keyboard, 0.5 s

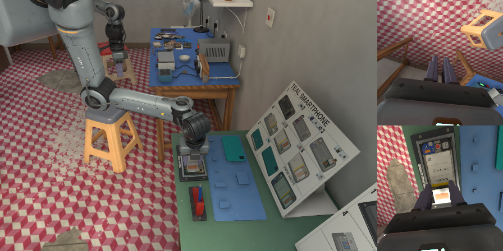R 32 682 741, -3 96 29, 99 0 11, 41. L -325 585 1260, 0 100 -1, -31 0 95, 15. Base. Camera 721, 2 58 82, 100 -3 0

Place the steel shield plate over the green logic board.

R> a1 f5 w2 x1
